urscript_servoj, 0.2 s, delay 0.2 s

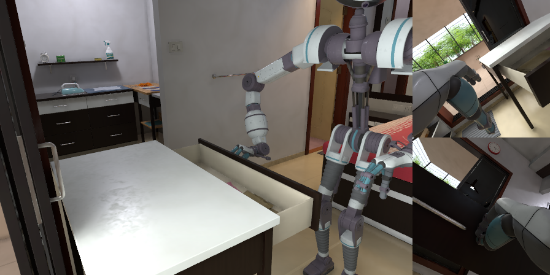R joints 33 67 -97 97 -83 -83 150, 442 -430 751, 86 0 -51, 51 0 86, 0, tips 20 47 152, 30 61 153, 6 59 152. L joints 28 89 -71 134 -41 -43 113, 428 344 899, 42 -8 -90, -89 16 -43, 115, tips 21 10 153, 30 -126 155, 6 -126 155. Torso joints 548. Base. Camera 1387 784 1394, -51 -80 -30, -84 55 -3
servoj([0.5782, 1.1708, -1.6921, 1.6881, -1.4545, -1.4562, 2.6265]) # right
rq_move(255) # right
set_thumb([0.020, 0.047, 0.152]) # right
set_index([0.030, 0.061, 0.153]) # right
set_middle([0.006, 0.059, 0.152]) # right
servoj([0.4852, 1.5575, -1.2441, 2.3464, -0.7194, -0.7421, 1.9784]) # left
rq_move(8) # left
set_thumb([0.021, 0.010, 0.153]) # left
set_index([0.030, -0.126, 0.155]) # left
set_middle([0.006, -0.126, 0.155]) # left
set_torso([0.548])
set_base([0.000, 0.000, 0.0000])

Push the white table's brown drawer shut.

servoj([0.6638, 1.1356, -1.6687, 1.6263, -1.4124, -1.3547, 2.6440]) # right
set_thumb([0.021, 0.051, 0.152]) # right
set_index([0.031, 0.064, 0.154]) # right
set_middle([0.006, 0.063, 0.154]) # right
servoj([0.4897, 1.5587, -1.2396, 2.3479, -0.7130, -0.7401, 1.9749]) # left
rq_move(10) # left
set_torso([0.546])
